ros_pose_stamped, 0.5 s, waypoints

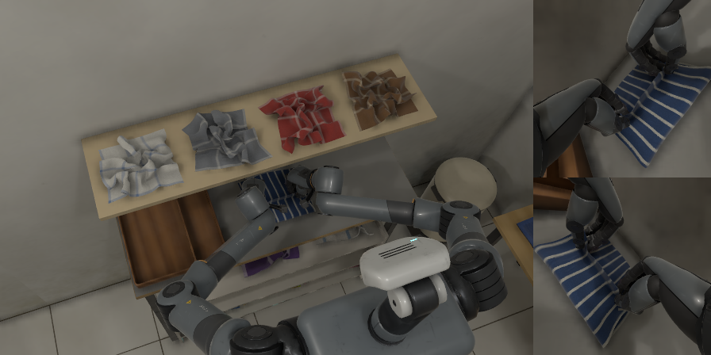R 589 -89 35, -5 -1 -100, 94 35 -5, 1, tips 17 39 123, 24 57 124, 6 56 124, -13 55 121. L 594 38 38, -5 1 -100, -94 35 5, 0, tips 17 -39 123, 24 -54 125, 6 -53 124, -13 -53 121. Base. Camera -73 291 1501, 44 -19 -88, -34 -94 3
right_pose: {position: {x: 0.5887, y: -0.0885, z: 0.0350}, orientation: {x: -0.572, y: -0.820, z: 0.019, w: 0.017}}
right_gripper: {position: 0.0006}
right_thumb: {thumb_x: 0.0172, thumb_y: 0.0394, thumb_z: 0.1228}
right_index: {index_x: 0.0244, index_y: 0.0568, index_z: 0.1245}
right_middle: {middle_x: 0.0056, middle_y: 0.0562, middle_z: 0.1245}
right_ring: {ring_x: -0.0133, ring_y: 0.0550, ring_z: 0.1208}
left_pose: {position: {x: 0.5936, y: 0.0381, z: 0.0377}, orientation: {x: 0.571, y: -0.821, z: -0.019, w: 0.016}}
left_gripper: {position: 0.0000}
left_thumb: {thumb_x: 0.0167, thumb_y: -0.0393, thumb_z: 0.1233}
left_index: {index_x: 0.0241, index_y: -0.0537, index_z: 0.1249}
left_middle: {middle_x: 0.0056, middle_y: -0.0533, middle_z: 0.1240}
left_ring: {ring_x: -0.0131, ring_y: -0.0527, ring_z: 0.1206}
base: {forward: 0.0000, left: 0.0000, turn_left: 0.000}

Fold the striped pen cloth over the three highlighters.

right_pose: {position: {x: 0.5957, y: -0.0910, z: 0.0334}, orientation: {x: -0.573, y: -0.819, z: 0.016, w: 0.013}}
right_gripper: {position: 0.0183}
right_thumb: {thumb_x: 0.0171, thumb_y: 0.0281, thumb_z: 0.1235}
right_index: {index_x: 0.0247, index_y: 0.0653, index_z: 0.1244}
right_middle: {middle_x: 0.0056, middle_y: 0.0651, middle_z: 0.1243}
right_ring: {ring_x: -0.0138, ring_y: 0.0654, ring_z: 0.1208}
left_pose: {position: {x: 0.6010, y: 0.0414, z: 0.0370}, orientation: {x: 0.570, y: -0.821, z: -0.016, w: 0.011}}
left_gripper: {position: 0.0163}
left_thumb: {thumb_x: 0.0167, thumb_y: -0.0283, thumb_z: 0.1239}
left_index: {index_x: 0.0247, index_y: -0.0647, index_z: 0.1247}
left_middle: {middle_x: 0.0056, middle_y: -0.0648, middle_z: 0.1245}
left_ring: {ring_x: -0.0146, ring_y: -0.0650, ring_z: 0.1206}
